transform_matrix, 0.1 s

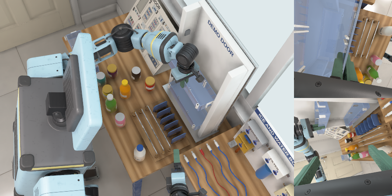R 474 -191 423, 19 87 -46, 6 -48 -88, 110. L 587 164 377, 4 -11 -99, -96 -29 0, 4. Base. Camera 253 -499 1712, 11 42 -90, 98 -18 4
right matrix: 0.980 0.062 0.192 0.474 -0.139 -0.478 0.867 -0.191 0.145 -0.876 -0.460 0.423; gripper: 0.110
left matrix: 0.292 -0.956 0.039 0.587 -0.949 -0.294 -0.113 0.164 0.120 -0.004 -0.993 0.377; gripper: 0.004
base: 0.000 0.000 0.000

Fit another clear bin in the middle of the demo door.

left matrix: 0.291 -0.956 0.042 0.597 -0.949 -0.294 -0.112 0.167 0.120 -0.007 -0.993 0.378; gripper: 0.000
